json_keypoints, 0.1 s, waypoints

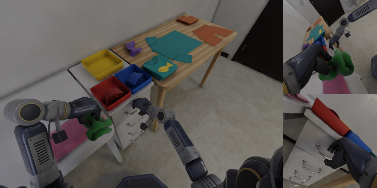R 526 -24 687, 30 23 -93, 74 56 38, 32, tips 15 23 124, 21 71 125, 4 70 125, -13 71 122, -27 73 109. L 378 150 887, 6 -9 -99, -60 79 -11, 12, tips 15 -22 125, 21 -49 125, 6 -49 127, -12 -46 121, -28 -49 109. Base. Head -6 52. Camera 108 -7 1370, 62 -6 -78, -10 -100 0
{"right": {"points": [489.7, -51.3, 798.5, 506.5, -38.4, 677.5, 544.9, -9.4, 697.1], "thumb": [15.1, 23.3, 124.5], "index": [21.1, 70.5, 125.3], "middle": [4.1, 70.0, 124.9], "ring": [-12.7, 70.7, 121.7], "little": [-27.3, 73.0, 109.3]}, "left": {"points": [370.2, 160.6, 1006.1, 368.0, 162.8, 885.0, 387.4, 137.1, 888.5], "thumb": [15.1, -21.8, 124.6], "index": [20.8, -49.4, 125.3], "middle": [5.9, -49.1, 126.5], "ring": [-12.1, -46.4, 121.2], "little": [-27.8, -48.6, 109.1]}, "base": [0.0, 0.0, 0.000], "head": [-0.098, 0.899]}

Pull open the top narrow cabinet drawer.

{"right": {"points": [489.8, -51.2, 798.3, 506.7, -38.3, 677.3, 545.1, -9.4, 696.9], "thumb": [15.2, 23.0, 124.5], "index": [21.1, 70.2, 126.0], "middle": [4.1, 70.5, 124.9], "ring": [-12.6, 70.5, 121.6], "little": [-27.0, 72.7, 109.3]}, "left": {"points": [371.1, 160.6, 1006.7, 371.9, 158.9, 886.3, 384.0, 142.8, 888.3], "thumb": [19.0, -62.3, 109.5], "index": [18.8, -28.6, 115.3], "middle": [4.8, -37.2, 120.2], "ring": [-12.0, -43.2, 119.8], "little": [-28.0, -49.0, 109.0]}, "base": [-0.1, 0.3, 0.000], "head": [-0.090, 0.898]}
